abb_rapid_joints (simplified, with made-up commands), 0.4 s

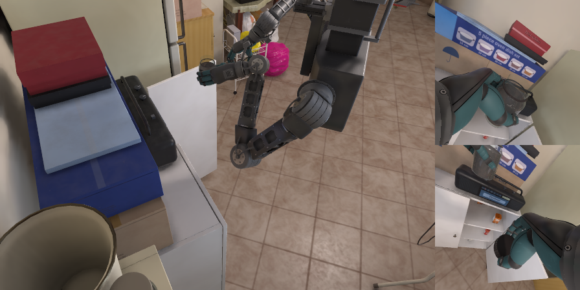R joints 117 57 -103 138 -106 65 -117, 410 -105 1338, 0 1 -100, 91 42 1, 53, tips 15 14 124, 22 81 125, 4 82 125, -12 75 122. L joints 33 13 -38 143 -26 -113 109, 480 118 1427, 82 -38 -42, -42 -91 0, 62, tips 14 -7 124, 21 -84 125, 4 -85 125, -13 -86 121. Torso joints 591. Base. Camera 18 1114 2156, 26 -63 -73, -92 -38 0
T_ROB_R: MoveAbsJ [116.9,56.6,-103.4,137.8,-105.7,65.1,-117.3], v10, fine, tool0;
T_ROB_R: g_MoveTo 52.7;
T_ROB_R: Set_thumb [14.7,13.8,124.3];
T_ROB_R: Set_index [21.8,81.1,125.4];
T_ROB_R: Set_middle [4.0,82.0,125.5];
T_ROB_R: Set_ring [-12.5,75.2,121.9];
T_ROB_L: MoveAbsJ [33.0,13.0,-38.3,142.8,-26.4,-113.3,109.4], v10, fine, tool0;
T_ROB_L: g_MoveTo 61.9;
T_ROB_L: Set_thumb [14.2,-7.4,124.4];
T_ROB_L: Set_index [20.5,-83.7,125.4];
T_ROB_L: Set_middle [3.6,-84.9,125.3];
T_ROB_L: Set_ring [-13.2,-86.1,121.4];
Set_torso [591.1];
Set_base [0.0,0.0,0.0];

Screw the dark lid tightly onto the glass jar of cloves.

T_ROB_R: MoveAbsJ [116.9,56.4,-103.3,137.7,-105.7,65.1,-117.4], v300, fine, tool0;
T_ROB_R: g_MoveTo 38.0;
T_ROB_R: Set_thumb [18.4,54.8,111.4];
T_ROB_R: Set_index [20.2,54.7,119.5];
T_ROB_R: Set_middle [5.2,64.8,121.5];
T_ROB_R: Set_ring [-12.4,74.5,121.9];
T_ROB_L: MoveAbsJ [33.0,13.0,-38.1,142.9,-26.2,-113.3,109.2], v300, fine, tool0;
T_ROB_L: g_MoveTo 46.9;
T_ROB_L: Set_thumb [18.5,-50.3,114.4];
T_ROB_L: Set_index [20.0,-58.6,121.4];
T_ROB_L: Set_middle [3.8,-69.9,122.1];
T_ROB_L: Set_ring [-12.7,-79.9,120.9];
Set_base [-13.3,-16.3,-9.3];
